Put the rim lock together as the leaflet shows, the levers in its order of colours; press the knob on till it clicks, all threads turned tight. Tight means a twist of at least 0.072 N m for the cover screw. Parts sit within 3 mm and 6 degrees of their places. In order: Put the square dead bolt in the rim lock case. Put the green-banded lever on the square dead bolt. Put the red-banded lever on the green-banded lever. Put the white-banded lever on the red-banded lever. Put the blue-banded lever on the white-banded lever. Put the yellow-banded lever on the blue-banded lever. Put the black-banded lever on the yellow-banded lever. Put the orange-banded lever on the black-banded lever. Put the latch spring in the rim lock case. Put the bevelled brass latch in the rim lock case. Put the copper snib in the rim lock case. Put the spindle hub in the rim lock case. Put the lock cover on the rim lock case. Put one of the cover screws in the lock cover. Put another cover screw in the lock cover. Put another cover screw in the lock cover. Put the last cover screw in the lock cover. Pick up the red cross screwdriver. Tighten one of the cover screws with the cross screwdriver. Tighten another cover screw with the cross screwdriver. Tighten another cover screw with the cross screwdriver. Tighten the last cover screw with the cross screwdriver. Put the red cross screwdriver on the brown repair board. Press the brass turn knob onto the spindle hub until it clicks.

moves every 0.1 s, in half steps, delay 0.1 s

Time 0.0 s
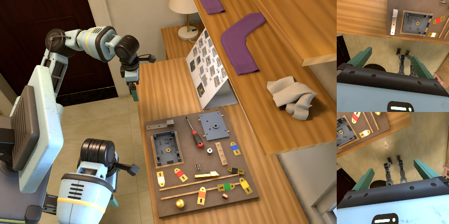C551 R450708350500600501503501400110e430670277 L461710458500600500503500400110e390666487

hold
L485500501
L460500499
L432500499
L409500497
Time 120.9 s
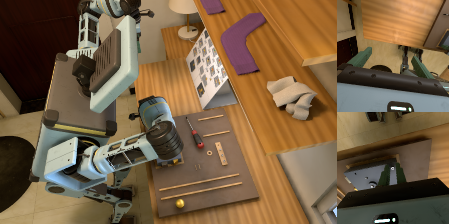C551 R473773442501600500484500599017e492684376 L458710535500600500512500401110e399682576

R500496500
R500476500
R508456499500496500500
R537462489500478500500
R568478480500458500500
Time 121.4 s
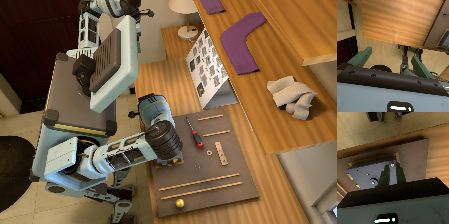C551 R473768442501600500483500598017e491681374 L458710535500600500512500401110e399682576

R589494473500448500500
R599502470500442500500e506528454
R601504470500440500500e505528462
R599504470500440500500e505528470
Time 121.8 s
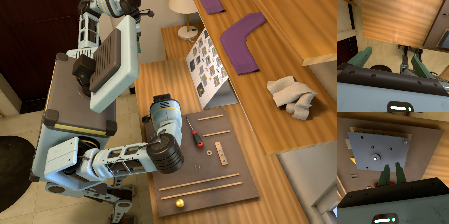C551 R491765437500600500448500586017e492686364 L458710534500600500512500401110e399682576

R599506470500438500500
R599504470498438498500
R599504472500440498500
R599504472500440500500
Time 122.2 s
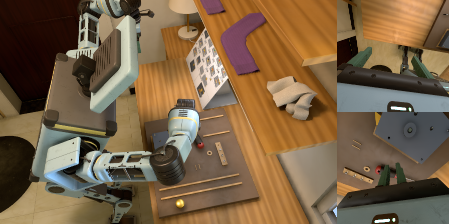C551 R513766431500600500416500554017e494693358 L458710534500600500512500401110e399682576

R599504470500440500500
R597504472500440498500
R586504475500446498500
R574504480500454498500
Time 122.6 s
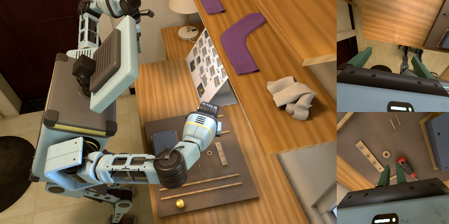C551 R535767424500600501401500512017e495700359 L458710534500600500512500401110e399682576

R553502487500466498500
R535502491498478500500
R516500497
R504500500500498498500
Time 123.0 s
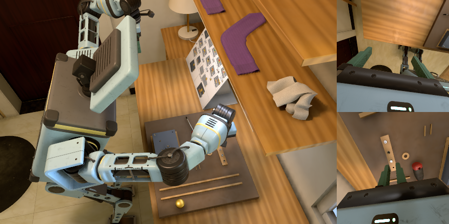C551 R548767421500600500401500485017e497704363 L458710534500600500512500401110e399682576

hold
hold
R500520500500500500500
R500542500e502516502
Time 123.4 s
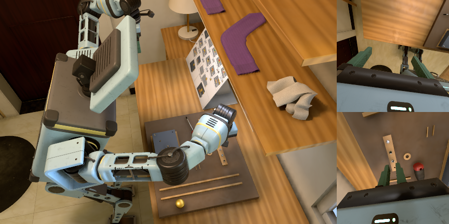C551 R548767421501600500401501484017e497704363 L458710534500600500512500401110e399682576

R500548498e504518504
R502542498
R500534500
R500520502
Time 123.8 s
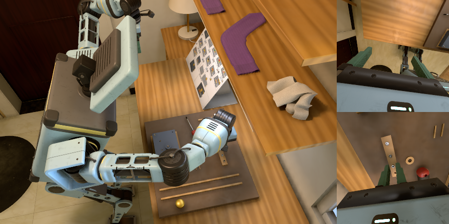C551 R548777421500600500401500484017e497708364 L458710535500600500512500401110e399682576

R500512500
hold
hold
R500506500500500500490
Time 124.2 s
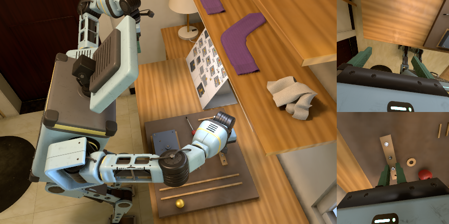C551 R548779421501600501401501484017e497709364 L458710535500600500512500401110e399682576

hold
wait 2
R500506500500500500497
hold
hold
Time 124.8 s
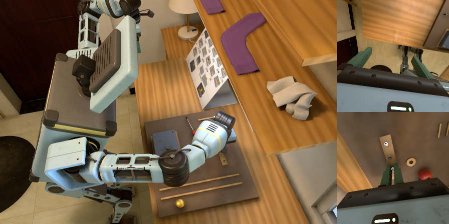C551 R548779421501600501401501484008e497709364 L458710534500600500512500401110e399682576

R500482498
R498456500500498500500
R492440505500492500500
R479446510500482500500
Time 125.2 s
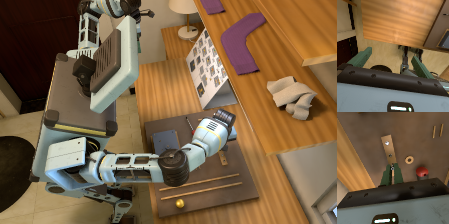C551 R548773421501600501401501483008e497707364 L458710534500600500512500401110e399682576

R462468517500458500500
R446490523500436500500
R435500531500426500500e499492492
R433502532500424502500e500492498
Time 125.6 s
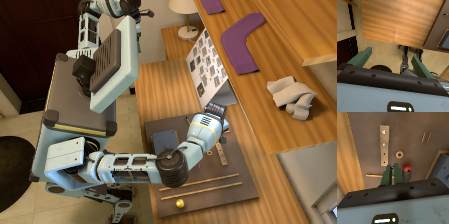C551 R538767425501600501414501449008e496703361 L458710534500600500512500401110e399682576

R433504532500424502500e498496500
R433504532500424500500
R433502532500424500500
R433502532500426500500
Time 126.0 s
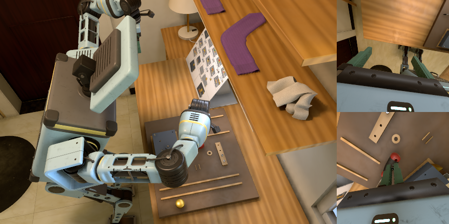C551 R523768432501600501457501410008e496701360 L458710535500600500512500401110e399682576

R431504532500426502500
R433504530500426502500e502500518
R433504530500424500500e502496520
R435502531500426500500
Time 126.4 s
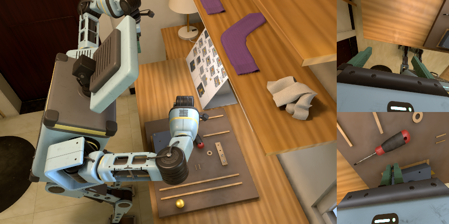C551 R508768439500600501513501401008e496702363 L458710534500600500512500401110e399682576

R441502529500436500500
R450502524500446500500
R464502517500460502500
R477502510500474502500
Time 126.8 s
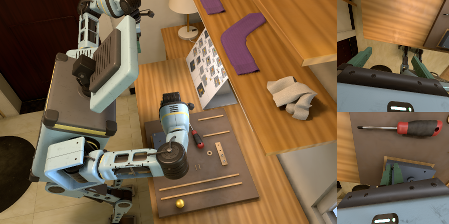C551 R496769445501600501556500417008e497702368 L458710535500600500512500401110e399682576

R490502505500488500500
R496500502500496500500
hold
hold
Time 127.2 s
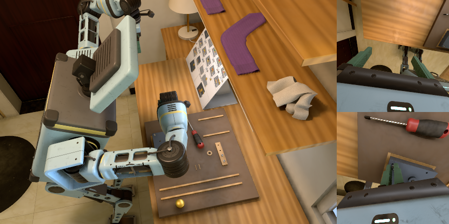C551 R494769446500600501563500423008e497702369 L458710534500600500512500401110e399682576

hold
R502504500
R500508502
R500508502
R500506500
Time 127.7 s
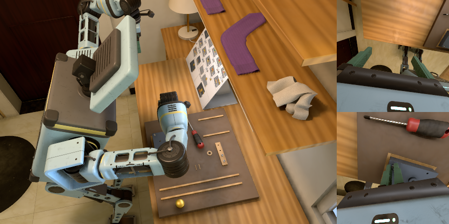C551 R494770446500600501563500422008e497703369 L458710534500600500512500401110e399682576

R500506498
R500508500
hold
R500502500
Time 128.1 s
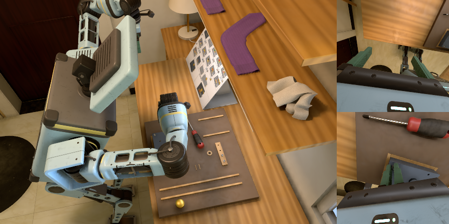C551 R494772446500600501563501422008e497704369 L458710534500600500512500401110e399682576

hold
hold
R500502500
R500506500500500500509
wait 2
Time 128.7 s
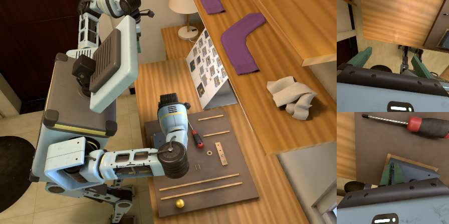C551 R494772446500600501563501422016e497704369 L458710535500600500512500401110e399682576

hold
R500496500
R500474500
R504454496500504500500e495468494 Le500500500
R525460484500528500500
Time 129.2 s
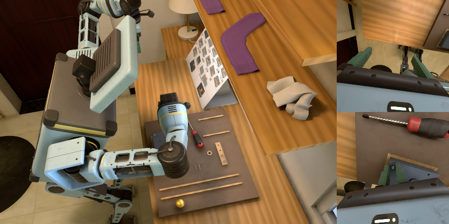C551 R494770446500600501563500422017e497703369 L458710534500600500512500401110e399682576

R549480470500554500500
R566496461500570500500
R572502458500578500500
R572504456500580500500e495498469
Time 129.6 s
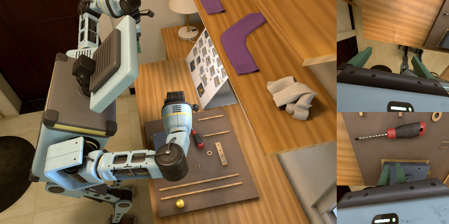C551 R503765440500600501533501405017e496700364 L458710534500600500512500401110e399682576

R572506456498580500500e496496480
R574504456498580500500
R574504458500578500500
R572506456500578498500
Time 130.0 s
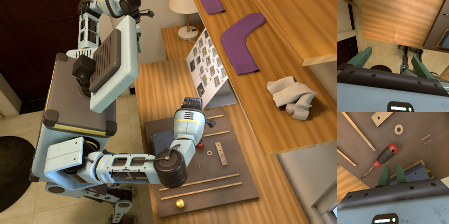C551 R520765431500600500472500404017e495700359 L458710535500600500512500401110e399682576

R572504456500580498500
R572504458500578500500
R572506458500578500500e500502504
R566506461500570498500
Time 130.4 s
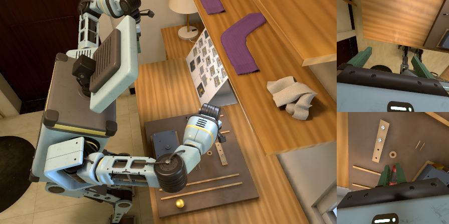C551 R536766421499600500422500437017e495702356 L458710534500600500512500401110e399682576

R555502469500560498500
R538502477498544498500
R525502484498528500500
R513500493500514500500
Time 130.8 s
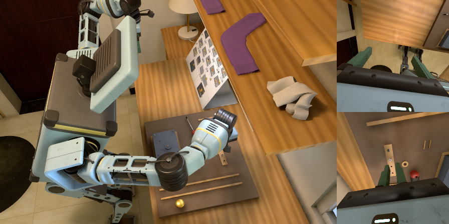C551 R548767414500600500402500478017e496703358 L458710534500600500512500401110e399682576

R504500498
hold
hold
R500520500
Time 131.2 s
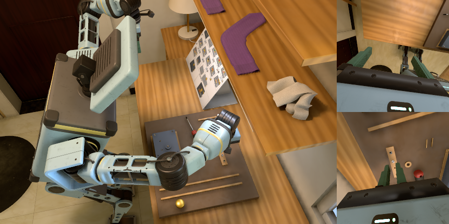C551 R549767413500600500401500485017e496703359 L458710534500600500512500401110e399682576

R500540500
R498548500500498500500
R500542500
R500532500
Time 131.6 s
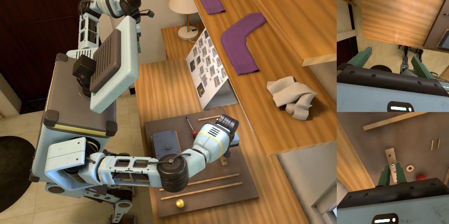C551 R549775413500600500401500484017e496706359 L458710534500600500512500401110e399682576

R500522500
R500512500
hold
hold
R500506500500500500490
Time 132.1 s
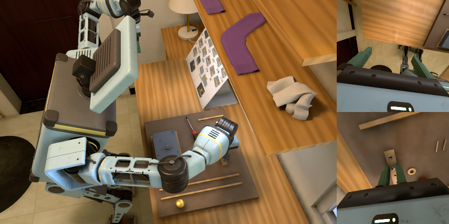C551 R549779413500600501401500484017e497709359 L458710534500600500512500401110e399682576

hold
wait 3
R500506500500500500497
hold
hold
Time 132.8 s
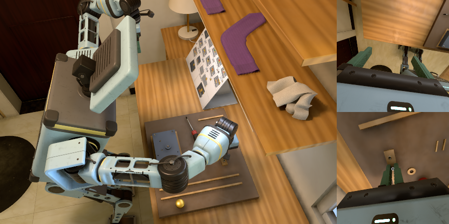C551 R549779413500600501401500484008e497709359 L458710534500600500512500401110e399682576

R500480500
R498456500
R484442503500496500500
R462448503500488500500e490460477 Le500498500
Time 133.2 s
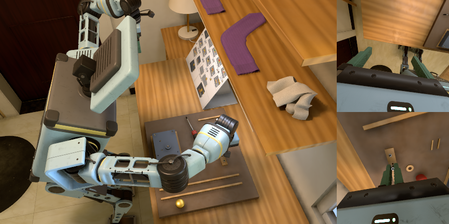C551 R549773413500600501401500483008e496707358 L458710535500600500512500401110e399682576

R433468506500480500500
R409492508500472500500
R397506509500470500500
R395506509500470502500
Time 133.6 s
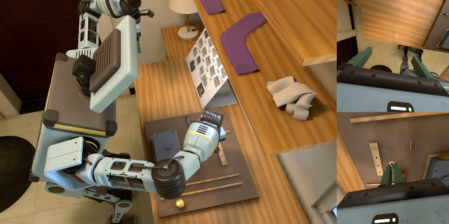C551 R533768415501600500406501467008e493700351 L458710535500600500512500401110e399682576

R397506511500468502500
R399504511500468502500e490486481
R409504508500474502500
R423504507500478502500
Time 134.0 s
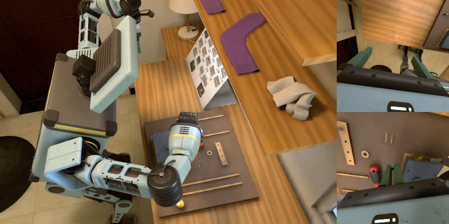C551 R510769417501600500416501446008e491698344 L458710534500600500512500401110e399682576

R445502505500484500500
R464502503500488500500
R482502502
hold
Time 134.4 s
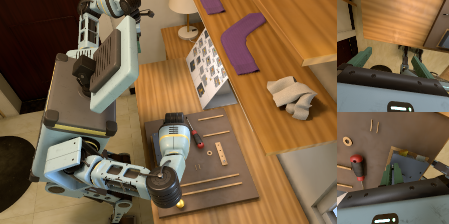C551 R499769418501600500423501437008e490697343 L458710534500600500512500401110e399682576

hold
hold
R502502502
R502506502
R502508500
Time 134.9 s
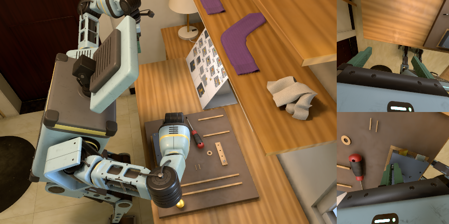C551 R499770418501600500423501437008e490697343 L458710534500600500512500401110e399682576

R500506500
R500506500
R500506500
R500504500
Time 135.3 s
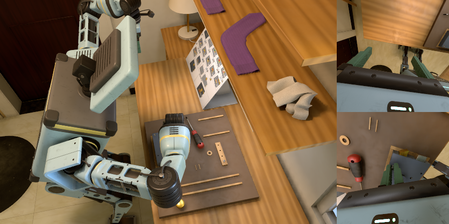C551 R499771418500600500423501437008e490698343 L458710534500600500512500401110e399682576

hold
hold
R500504500
R500508500500500500509
hold
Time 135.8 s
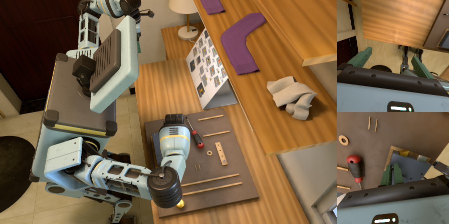C551 R499772418500600500423501437008e491699343 L458710534500600500512500401110e399682576

hold
hold
R500496498
R500478498
R506458499500502500500
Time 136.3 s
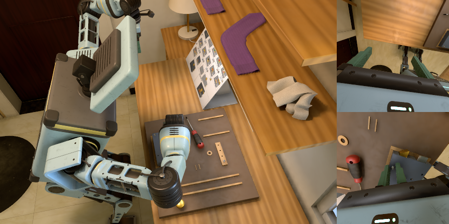C551 R499772418500600500423500437017e491699343 L458710535500600500512500401110e399682576

R535462493500510500500
R568476484500520500500e496490498
R586494479500526502500e500498500
R594504478500526500500
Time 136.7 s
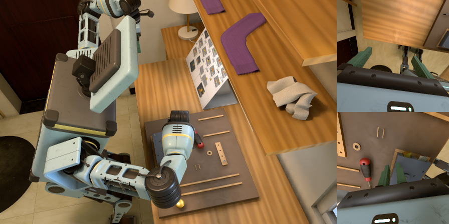C551 R507765416500600500418500443017e489696342 L458710535500600500512500401110e399682576

R596508476500528500500
R596506476500528500500
R596506478500528498500
R594508480500528498500
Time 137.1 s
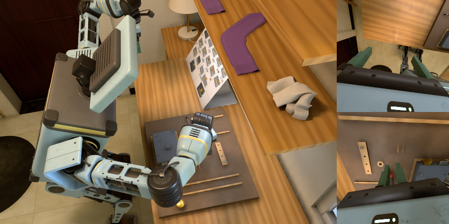C551 R528766411499600500408499462017e491699344 L458710534500600500512500401110e399682576

R584506481500524498500
R568504484498520498500e511506533
R549504488498516498500e508500527
R533502493500510498500
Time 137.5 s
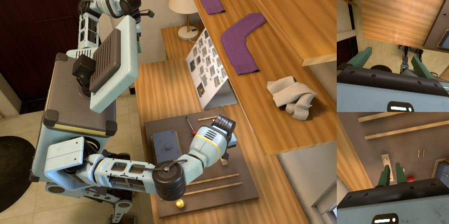C551 R546767407499600500402500480017e494702351 L458710534500600500512500401110e399682576

R516500495
hold
R500500502500500500500
hold
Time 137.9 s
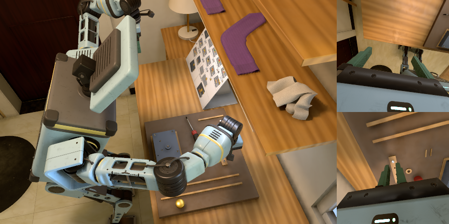C551 R551767406500600501401500484017e495702354 L458710534500600500512500401110e399682576

hold
R500522500
R500542498
R500548498
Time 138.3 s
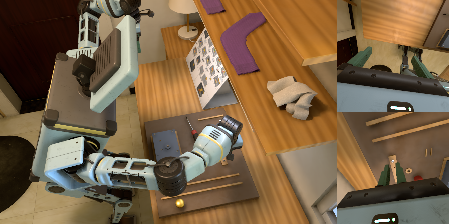C551 R551769406500600501401500484017e495703354 L458710535500600500512500401110e399682576

R500540500
R500532502
R500522502
R500512500
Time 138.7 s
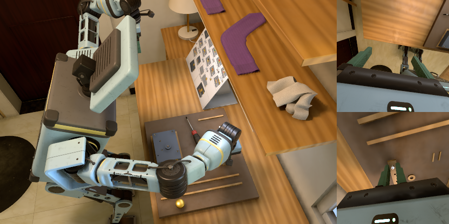C551 R551778406500600501401500484017e495708354 L458710534500600500512500401110e399682576

R500506498500500500490
hold
hold
hold
